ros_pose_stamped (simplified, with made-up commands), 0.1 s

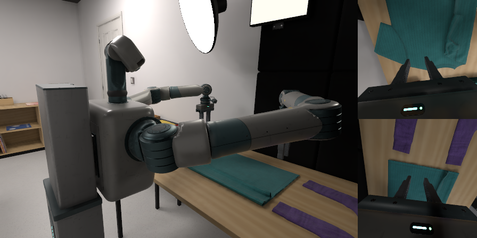R 703 -285 148, 0 0 -100, -100 -7 0, 44. L 736 244 151, 0 0 -100, -100 -6 0, 50. Base. Camera -209 -661 512, 61 76 -22, 78 -62 0
right_pose: {position: {x: 0.7027, y: -0.2854, z: 0.1485}, orientation: {x: 0.730, y: -0.683, z: -0.001, w: 0.001}}
right_gripper: {position: 0.0441}
left_pose: {position: {x: 0.7361, y: 0.2439, z: 0.1507}, orientation: {x: -0.729, y: 0.685, z: -0.001, w: 0.001}}
left_gripper: {position: 0.0502}
base: {forward: 0.0000, left: 0.0000, turn_left: 0.000}

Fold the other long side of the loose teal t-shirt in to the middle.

right_pose: {position: {x: 0.7024, y: -0.2853, z: 0.1486}, orientation: {x: 0.730, y: -0.683, z: -0.001, w: 0.001}}
left_pose: {position: {x: 0.7360, y: 0.2440, z: 0.1506}, orientation: {x: -0.728, y: 0.685, z: -0.001, w: 0.001}}
base: {forward: 0.0441, left: -0.0032, turn_left: 0.011}
